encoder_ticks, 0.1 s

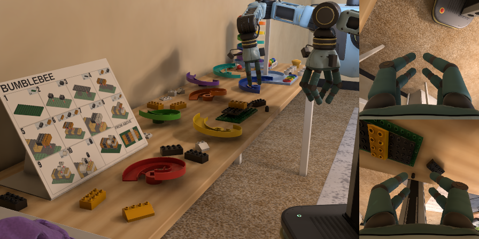R joints 107 52 -109 123 -74 82 -11, 354 -158 119, -17 4 -98, -22 -98 0, 41, tips 19 -29 131, 19 28 131, -19 29 131, -19 -28 131. L joints 102 103 -86 131 -81 104 -136, 308 391 190, -1 0 -100, -97 -26 1, 13, tips 18 15 131, 19 -14 131, -19 -14 131, -19 14 131. Torso joints 572. Base. Camera 774 1525 492, -7 -95 -30, -100 7 0
3263,2643,813,3446,1207,2977,1925,41,19,-29,131,19,28,131,-19,29,131,-19,-28,131,3208,3217,1073,3540,1124,3233,505,13,18,15,131,19,-14,131,-19,-14,131,-19,14,131,572,0,0,2048

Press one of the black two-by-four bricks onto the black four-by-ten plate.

3285,2743,782,3516,1203,2952,2115,42,19,-29,131,19,28,131,-19,29,131,-19,-28,131,3209,3216,1073,3540,1124,3234,505,13,18,15,132,19,-14,130,-19,-14,131,-19,15,132,571,0,0,2048
